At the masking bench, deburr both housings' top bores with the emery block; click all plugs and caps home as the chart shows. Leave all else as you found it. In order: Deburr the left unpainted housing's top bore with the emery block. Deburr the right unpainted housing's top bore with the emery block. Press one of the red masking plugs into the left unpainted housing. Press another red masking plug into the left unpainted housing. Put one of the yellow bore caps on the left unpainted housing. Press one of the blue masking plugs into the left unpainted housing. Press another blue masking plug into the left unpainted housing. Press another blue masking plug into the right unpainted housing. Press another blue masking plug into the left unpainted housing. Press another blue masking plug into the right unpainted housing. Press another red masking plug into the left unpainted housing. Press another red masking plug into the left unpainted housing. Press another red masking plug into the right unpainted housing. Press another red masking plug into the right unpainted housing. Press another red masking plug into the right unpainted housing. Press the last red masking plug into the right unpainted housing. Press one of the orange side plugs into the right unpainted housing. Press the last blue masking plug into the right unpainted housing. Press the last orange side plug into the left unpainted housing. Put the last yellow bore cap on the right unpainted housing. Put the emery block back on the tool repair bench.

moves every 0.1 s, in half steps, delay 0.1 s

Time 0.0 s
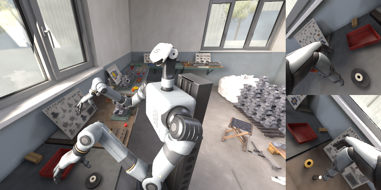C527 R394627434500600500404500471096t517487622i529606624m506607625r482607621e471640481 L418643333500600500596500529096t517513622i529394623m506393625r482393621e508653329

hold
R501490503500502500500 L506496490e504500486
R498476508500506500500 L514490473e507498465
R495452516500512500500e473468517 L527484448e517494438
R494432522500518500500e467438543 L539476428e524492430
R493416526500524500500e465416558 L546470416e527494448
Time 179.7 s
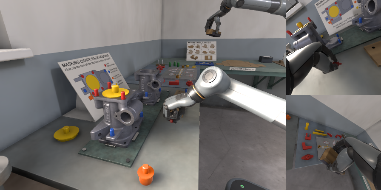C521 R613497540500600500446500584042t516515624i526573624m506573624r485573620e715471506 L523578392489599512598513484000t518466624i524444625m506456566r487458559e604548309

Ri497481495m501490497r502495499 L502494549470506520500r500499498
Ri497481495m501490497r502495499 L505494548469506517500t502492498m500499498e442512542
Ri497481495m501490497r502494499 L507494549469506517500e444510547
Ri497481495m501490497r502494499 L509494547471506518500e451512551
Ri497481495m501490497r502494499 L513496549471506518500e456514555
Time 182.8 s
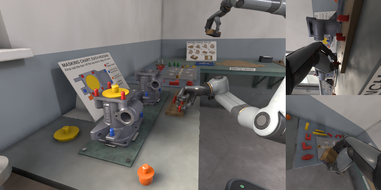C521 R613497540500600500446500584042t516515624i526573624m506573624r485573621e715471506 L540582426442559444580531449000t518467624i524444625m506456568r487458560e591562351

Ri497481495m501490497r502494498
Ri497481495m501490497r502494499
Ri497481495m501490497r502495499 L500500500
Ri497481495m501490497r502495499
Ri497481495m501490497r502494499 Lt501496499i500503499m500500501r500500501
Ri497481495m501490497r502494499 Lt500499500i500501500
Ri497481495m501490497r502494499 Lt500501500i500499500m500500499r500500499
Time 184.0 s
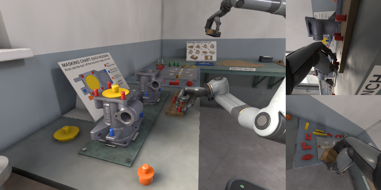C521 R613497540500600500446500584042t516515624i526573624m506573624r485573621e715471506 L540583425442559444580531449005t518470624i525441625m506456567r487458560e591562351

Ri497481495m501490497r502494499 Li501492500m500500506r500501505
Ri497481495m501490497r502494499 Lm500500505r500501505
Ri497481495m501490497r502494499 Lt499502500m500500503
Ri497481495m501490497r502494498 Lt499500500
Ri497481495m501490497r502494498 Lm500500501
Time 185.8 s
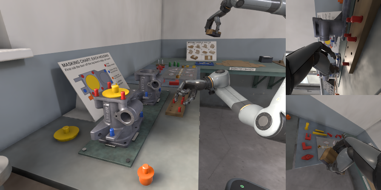C521 R613497540500600500446500584042t517515624i526573624m506573624r485573621e715470506 L540573425442559444580531449015t516476624i525432625m506456575r487460566e594563352

Ri497481495m501491497r502494499
Ri497481495m501491497r502494498
Ri497481495m501491497r502494498
Ri497481495m501491497r502494499 Lt500504500i501494501m500500504
Rt502535490i497481495m501491497r502495499 Lt500515501i502482502m500498520
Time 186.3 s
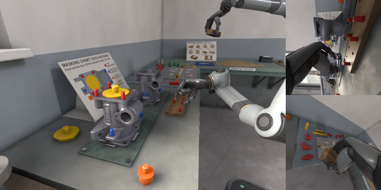C521 R613497540500600500446500584042t517515624i526573624m506573624r485572620e715471506 L540573425442559444580531449016t516476624i526430625m506456576r487460566e594563352

Ri497481495m501491497r502495499 Lt500527501i502474501m500477541
Ri497481495m501491497r502494499 Lt501528499i503470497m500445543
Ri497481495m501490497r502494499 Lt501522496m500447526
Rt503535491i497481495m501490497r502494498 Lm500465508
Ri497481495m501490497r502494498 Lt500506498m500483499
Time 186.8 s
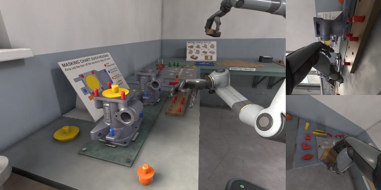C521 R613497540500600500446500584042t516515624i526573624m506573624r485573621e715471506 L540573425442559444580531449096t517510622i529395624m506401625r487460566e594563352

Ri497481495m501491497r502494498
Ri497481496m501491498r502495499
Ri497481496m501491498r502495499
Ri497481495m501490497r502495499
Ri497481495m501490497r502494499
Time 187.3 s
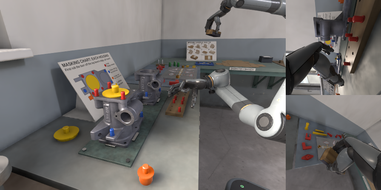C521 R613497540500600500446500584042t516515624i526573625m506573624r485573620e715471506 L540573425442559444580531449096t517513622i529394624m506393624r487460566e594563352

Ri497481494m501490497r502494499
Ri497481495m501490497r502494499
Ri497481495m501490497r502494499
Ri497481495m501490497r502494499
Ri497481495m501490497r502494498
Ri497481495m501490497r502494498
Ri497481495m501490497r502494498
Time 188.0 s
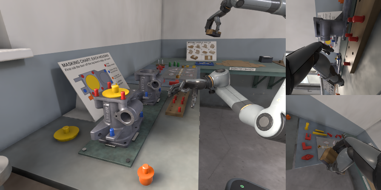C521 R613497540500600500446500584042t516515624i526573625m506573624r485573620e715471506 L540573425442559444580531449096t517513622i529394624m506393624r487460566e594563352

Ri497481495m501490497r502495499
Ri497481495m501490497r502495499
Ri497481495m501490497r502495499
Ri497481495m501490497r502495499
Ri497481495m501490497r502495499
Ri497481495m501490497r502494499
Ri497481495m501490497r502494499
Ri497481495m501490497r502494499
Ri497481495m501490497r502494499 L500494500t500490502i500503501m500504500
Ri497481495m501490497r502494499 L504476501506500496500t500484502i499508501m500510500
Ri497481495m501490497r502494498 L510454501512500489500t500483501i499511501m500513500e518504510
Rt504535491i497481495m501490497r502494498 L515430499520500484500t500488500i499512500m500513500e525506519
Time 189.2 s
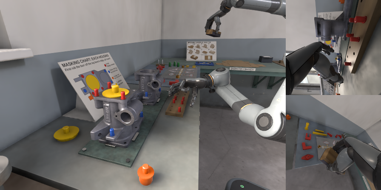C521 R613497540500600500446500584042t516515624i526573625m506573624r485573621e715471506 L541569426443562446581531450084t517501624i528401625m506400624r487460566e595563353

Ri497481495m501490497r502494499 L518412496526498479500t500489500i499511500m500513501e521506526
Ri497481495m501490497r502495499 L520414484529498478500t500487500i499511500m500512501e518504523
Rt503535491i497481495m501490497r502495499 L519428468529498476500t500484500i499511500m500512500
Ri497481495m501490497r502494499 L517460444529498476500t500487500i499511500m500512500
Ri497481495m501490497r502494499 L510492434529498478500t500491500i499512500m500513500
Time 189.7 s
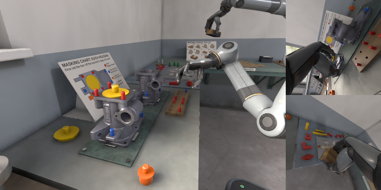C521 R613497540500600500446500584042t516515624i526573625m506573624r485573621e715471506 L546550422459584464587525458043t517480624i527419625m506421625r487460566e602565355

Ri497481495m501490497r502494499 L498528449529496478500t500494500i499512500m500512500
Ri497481495m501490497r502494498 L487554477527498477500t500498500i499506500m500506500e544500451
Ri497481495m501490497r502494498 L478568508527498477500t500498500i499506500m500504500e518496464
Ri497481495m501490497r502494499 L472570533529498476500t500495499i500504499m500503499e492496474
Ri497481495m501491497r502495499 L468566544529498478500t500499500i500503500m500502500e489498494
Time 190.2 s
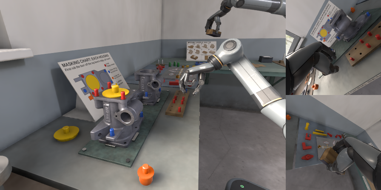C521 R613497540500600500446500584042t516514624i526573625m506573624r485573620e715471506 L545560415477596485592516465024t517473624i525432625m506433625r487460566e611565345

Ri497481495m501491497r502495499 L472560545523498482500i500501500e487500500
R503498499i497481495m501490497r502494499 L483550532516500489500e492498497
Ri497481495m501490497r502494499 L490536516508500494500e500500494
R501498498i497481495m501490497r502494499 L496518505
Ri497481495m501491497r502494498
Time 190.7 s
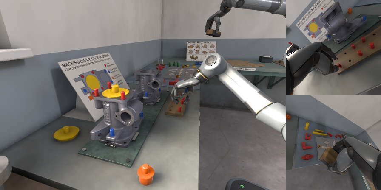C521 R613497540500600500446500584042t516514624i526573625m506573624r485573621e715470505 L540575424492600503594508468020t517472624i525435625m506435625r487460566e608565344

Ri497481495m501491497r502494498 L500500500
Ri497481495m501491497r502494498
Ri497481495m501491497r502495499 L501502498
Ri497481495m501491497r502495499 L501514498
Ri497481495m501491497r502495499 L501528498t500496500i500504500m500504500
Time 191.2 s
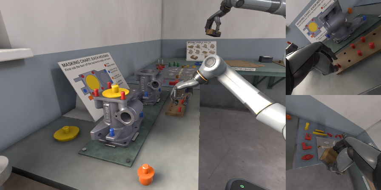C521 R613497540500600500446500584042t516514624i526573625m506573624r485573620e715471506 L540576424492600503594508468020t517472624i525435625m506435625r487460566e609565344

Ri497481495m501491497r502495499 L501530498t500495500i499506500m500506500
Ri497481495m501491497r502495499 L500524500t500495500i499506500m500506500
Ri497481495m501491497r502495499 L500514500t500495500i499506500m500506500
Ri497481495m501491497r502494499 Lt500495500i499506500m500506500
Ri497481495m501491497r502494499 Lt500495500i499507500m500506500
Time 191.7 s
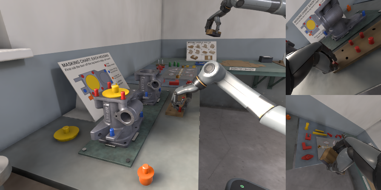C521 R613497540500600500446500584042t516515624i526573625m506573624r485573621e715471506 L540582424492600503594508468008t517466624i525442625m506442625r487460566e611564342

Ri497481495m501491497r502494499 Lt500494498i500504498m500503498
Ri497481495m501491497r502494499 L501498498t501484494i499508496m500507495r500500498
Ri497481495m501491497r502494499 L501484498t502478491i499510495m500509494r500500497
Ri497481495m501491497r502494498 L495466496t502481492i499509496
Ri497481495m501491497r502494498 L482460485t502484494i499508497m500508496r500500497
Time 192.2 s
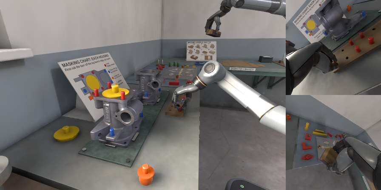C521 R613497540500600500446500584042t516514624i526573625m506573624r485573621e715471506 L540579424492600503594509468002t517463623i524444625m506445624r487460564e610565343

Ri497481495m501491497r502494498 L465460471t502486495r500500497
Ri497481495m501491498r502495499 L448452459m500507496
Ri497481495m501491498r502495499 L439444450t502487496i499507497m500507497r500500497
Ri497481495m501491497r502495499 L434438446m500506497e453490497
Ri497481495m501490497r502494499 L433436448r500499497e446488499
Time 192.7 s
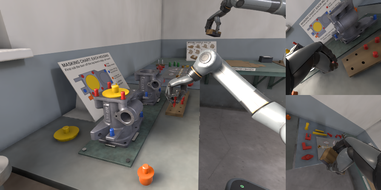C521 R613497540500600500446500584042t516515624i526573625m506573624r485573621e715470506 L528566414492600503594508468003t517464623i524444625m506445624r487459560e601563342

Ri497481495m501490497r502494499 L432436450t502487496
R500500500i497481495m501491497r502494499 L432436450
Ri497481495m501491497r502494499 L434434452t502488496r500499499
Ri497481495m501491497r502494499 L432434452
Ri497481495m501490497r502494498 L430436451r500499499
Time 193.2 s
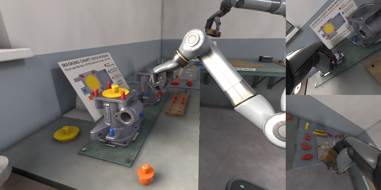C521 R613497540500600500446500584042t516514624i526573625m506573624r485573621e715470506 L510549401492600503594508468003t517464623i524444624m506445624r487458557e585559344

Ri497481495m501490497r502494498 L430438451
Ri497481495m501491497r502494498 L432440452
Ri497481495m501491497r502495499 L433442454
Ri497481495m501491497r502495499 L445456463
Ri497481495m501491497r502495499 L459474471500500500500
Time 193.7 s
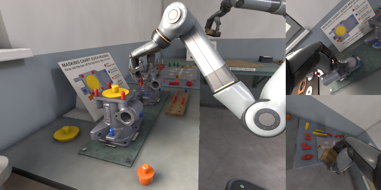C521 R613497540500600500446500584042t516514624i526573625m506573624r485573621e715470506 L491533388492600503594508468003t517464623i524444624m506445624r486457556e569550346

Ri497481495m501491497r502495499 L480504485
Ri497481495m501491497r502495499 L496524494t501489496i500506498m500505498
Ri497481494m501491497r502494499 L501520498t501492498i500504499m500504499
Ri497481494m501490497r502494499 L500506500
Ri497481495m501490497r502494499 Lm500504498
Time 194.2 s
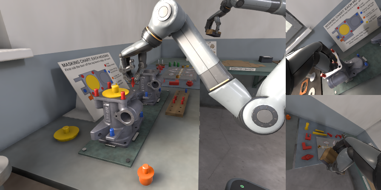C521 R613497540500600500446500584042t516514624i526573625m506573624r485573621e715470506 L487534385493600503594508468004t517464623i524444625m506444625r486457556e570550345

Ri497481495m501491497r502494499 Lt501491497
Ri497481495m501491497r502494499
Ri497481495m501491497r502494498
Ri497481495m501491497r502494498 L504504501497500501500t501486495i499508497m500507497r500500501
Ri497481495m501491497r502494498 L507510504493500502500t502482493i499510496m500509496
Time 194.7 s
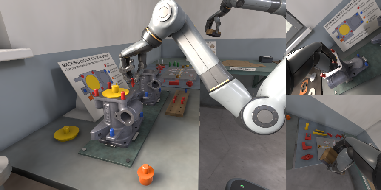C521 R613497540500600500446500584042t516514624i526573625m506573624r485573621e715471506 L487534385492600503594508468003t517464623i524444625m506444625r486457556e570550345

Ri497481495m501491497r502495499 L507514504493500502500t502482493i499511496
Ri497481495m501491497r502495499 L502512501m500509495
Ri497481495m501491497r502495499 L498510499r500500499
Ri497481495m501491497r502494499 L496510499
Ri497481495m501491497r502494499 L498512499
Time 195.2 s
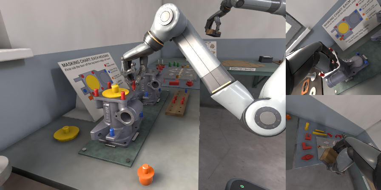C521 R613497540500600500446500584042t516515624i526573625m506573624r485573621e715471506 L488537386491600499594508468002t517463623i524444625m506445624r486457557e572551344

Ri497481495m501490497r502494499 L501516498
Rt502535491i497481495m501490497r502494499 L501514498
Ri497481495m501491497r502494499
Ri497481495m501491497r502494498
Rt503535491i497481495m501490497r502494498 Lt502480492i499512495m500511495
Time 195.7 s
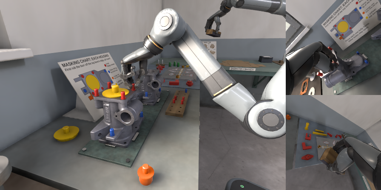C521 R613497540500600500446500584042t516515624i526573625m506573624r485573621e715470506 L488540386491600499594508468002t517463623i524444625m506444624r486457556e573552343

Ri497481495m501490497r502494498 Lt503476490i499513494m500512494
Ri497481495m501490497r502494499 L502510501
Ri497481495m501490497r502495499 L502520501
Ri497481495m501490497r502495499 L500528500i499513495
Ri497481495m501490497r502494499 L500534500
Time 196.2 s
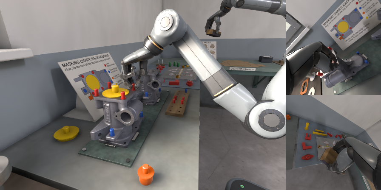C521 R613497540500600500446500584042t516515624i526573625m506573624r485573621e715470506 L488540386490600500594509468001t517462623i524445624m506444624r486457556e573552343

Ri497481495m501490497r502494499 L499536502
R496500501i497481495m501490497r502494499
Ri497481495m501490497r502494499 L497526501
Ri497481495m501490497r502494498 L497510501
Ri497481495m501490497r502494498 L497500501
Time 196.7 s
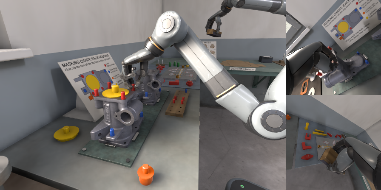C521 R614497540500600500446500584042t516515624i526573625m506573624r485573621e715470505 L488540386489599500594510468001t517461622i524445624m506444624r486457556e574552343

Ri497481495m501490497r502494499 L499492502
Ri497481495m501490497r502495499 L499488502
Ri497481495m501490497r502495499 Lt503480492i499511496m500512495
Ri497481495m501490497r502494499 Lt503477490i499512495m500512494
Rt504535491i497481495m501490497r502494499 Lt503476490m500513494
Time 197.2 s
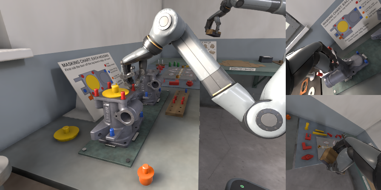C521 R613497540500600500446500584042t516515624i526573625m506573624r485573621e715470505 L488540386492600499594507468001t517463623i524445625m506444625r486457556e572552343

Ri497481495m501490497r502494499 Lt503477490m500512494
Ri497481495m501490497r502494498 L502494501t501489496i500506498m500506497
Ri497481495m501490497r502494498 L502498501t500501500i500499500m500499500
Ri497481495m501491497r502494499 L501500503499500502500i500499500m500499500
R500500500t503535491i497481495m501491497r502495499 L502500501t500499500
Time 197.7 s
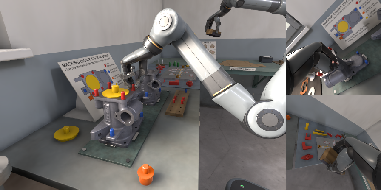C521 R613497540500600500446500584042t516514624i526573625m506573624r485573620e715470505 L488540386491600499594508468005t517465623i524443625m506443625r486457556e573552343

Ri497481495m501491497r502495499 L502490501t500499500
R500500500i497481495m501490497r502494499 L500474500t500501500i500499500m500498500
Ri497481495m501490497r502494499 L507466511t500508500i501490500m500492499r500501503
Ri497481495m501491497r502494499 L518474523t500508500i501491500m500492499r500501505
Ri497481495m501491497r502494498 L532492544t500505500m500495500r500500506
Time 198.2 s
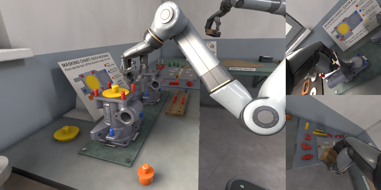C521 R613497540500600500446500584042t516514624i526573625m506573624r485573621e715470506 L489535388491600499594509468015t517469623i525438625m506438625r487458558e571550344

Ri497481495m501491497r502494498 L545508566i500499500m500499500r500501506
Ri497481495m501491497r502494499 L556518578503500499500r500501505
Ri497481495m501491497r502495499 L562526578
Ri497481495m501491497r502495499 L566534573r500501502
Ri497481495m501491497r502494499 L568540567e531520508
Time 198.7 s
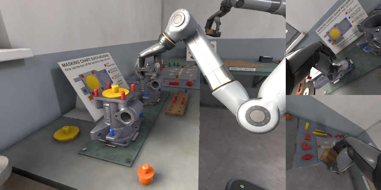C521 R613497540500600500446500584042t516514624i526573625m506573624r485573621e715470506 L504540408491600500594509468021t517472623i525435625m506435625r487460566e575555351

Ri497481495m501491497r502494499 L570546562503500499500
Ri497481495m501491497r502494499 L570550555
Ri497481495m501491497r502494498 L571556553
Ri497481495m501491497r502494498 L569558553
Ri497481495m501491498r502494499 L566560556503500499500
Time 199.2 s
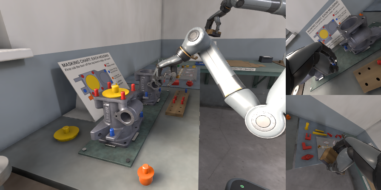C521 R613497540500600500446500584042t516514624i526573625m506573624r485573620e715471506 L523554423491600501594509468021t517472623i525435625m506435625r487460567e587561352

Ri497481495m501491498r502495499 L562560561
Ri497481495m501491497r502495499 L550556570
Ri497481495m501490497r502494498 L543552580503502499500
Ri497481495m501490497r502494498 L534544581e499500535
Ri497481495m501491497r502494499 L525538576e475492530
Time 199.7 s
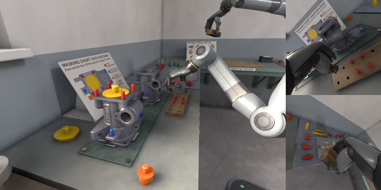C521 R613497540500600500446500584042t516514624i526573625m506573624r485573620e715471506 L535567441492600502594509468021t517472623i525435625m506435625r487460567e593563357

Ri497481495m501491497r502495499 L514534558e473490518
Ri497481495m501491497r502495499 L505530529e488494504
Ri497481495m501491497r502494499 L499522508
Ri497481495m501491497r502494499
Ri497481495m501491497r502494499
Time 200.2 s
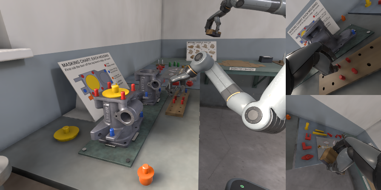C521 R613497540500600500446500584042t516514624i526573625m506573624r485573621e715470506 L538575451492600503594509468021t517472623i525435625m506435625r487460567e589561361

Ri497481495m501491497r502494498
Ri497481495m502491497r502494498
Ri497481495m502491497r502494499 L501508498
Ri497481495m502491497r502495499 L501522496i500502500
Ri497481495m502491497r502495499 L499530496t500496500i499506500m500505500
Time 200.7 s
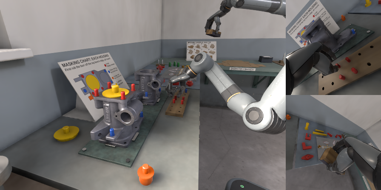C521 R613497540500600500446500584042t516514624i526573625m506573624r485573621e715470506 L538577451492600503594509468020t517472623i525435625m506435625r487460567e590562360

Rt502535491i497481495m502491497r502494499 L499528497i499506500
Ri497481495m502491497r502494499 L501520498t500496500i499507499m500505500
Ri497481495m502491497r502494499 Lt500496500i499507499m500505500
Rt503535491i497481495m502490497r502494498 Lt500496500i499506500m500505500
Ri497481495m502490497r502494498 Lt500496500i500505500m500505500
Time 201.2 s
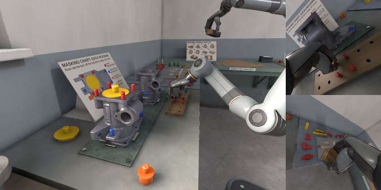C521 R613497540500600500446500584042t516515624i526573625m506573624r485573621e715470506 L538582450492600503594509468006t517466624i524445625m506442625r487460567e591562358

Ri497481495m502490497r502494498 Lt500499499i500501499m500501499
Ri497481495m502490497r502494499 L500488500t501490496i500504497m500504497r500500498
Ri497481495m502490497r502495499 L500472500t502482494i499508497m500508496r500500497
Ri497481495m502490497r502495499 L498446499i499508497r500500497
Ri497481495m502490497r502494499 L496422494t502486495r500500497
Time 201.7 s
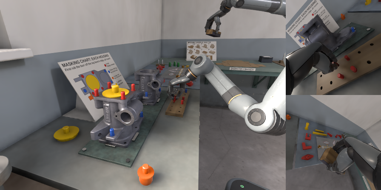C521 R613497540500600500446500584042t516515624i526573625m506573624r485573621e715470506 L538575450492600503594509468002t517464623i524446624m506444625r487460564e590562360

Ri497481495m502490497r502494499 L492406491t501488496i499507497m500507497r500500497e472488526
Ri497481495m502490497r502494499 L491402490r500500497e468486532
Ri497481495m502490497r502494499 L480404491t501488496i500506498r500500497e464482538
Ri497481495m502490497r502494499 L466406495t501489496m500506497r500500497e458474543
Rt504535491i497481495m502490497r502494498 L451414501r500499498
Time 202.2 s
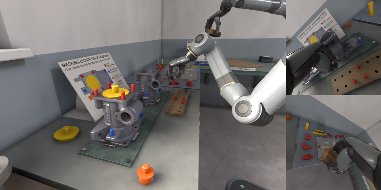C521 R613497540500600500446500584042t516515624i526573625m506573624r485573621e715471506 L533550448492600503594509468003t517464623i524446624m506444625r487460559e581557369

Ri497481495m501490497r502494498 L437422506
Ri497481495m501490497r502494498 L427434509t501489497i500505498r500499499
Ri497481495m501490497r502495499 L421440509r500499499
Ri497481495m501491497r502495499 L429452510r500499499
Ri497481495m501490497r502495499 L442466508r500499499
